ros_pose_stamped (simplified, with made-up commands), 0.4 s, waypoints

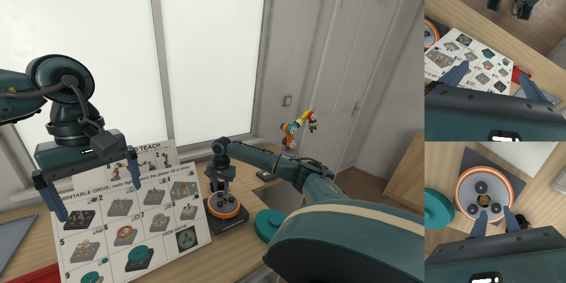R 465 -447 112, -1 0 -100, 91 41 0, 36. L 412 -65 356, 0 0 -100, 0 100 0, 110. Base. Camera 98 -62 574, 68 -62 -40, -67 -74 0
right_pose: {position: {x: 0.4651, y: -0.4473, z: 0.1119}, orientation: {x: -0.542, y: -0.840, z: 0.001, w: 0.003}}
right_gripper: {position: 0.0360}
left_pose: {position: {x: 0.4119, y: -0.0647, z: 0.3560}, orientation: {x: -0.001, y: 1.000, z: 0.000, w: 0.001}}
left_gripper: {position: 0.1100}
base: {forward: 0.0000, left: 0.0000, turn_left: 0.000}

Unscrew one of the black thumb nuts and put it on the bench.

right_pose: {position: {x: 0.4667, y: -0.4463, z: 0.0929}, orientation: {x: -0.541, y: -0.841, z: -0.003, w: -0.001}}
left_pose: {position: {x: 0.4118, y: -0.0647, z: 0.3559}, orientation: {x: -0.001, y: 1.000, z: 0.000, w: 0.000}}
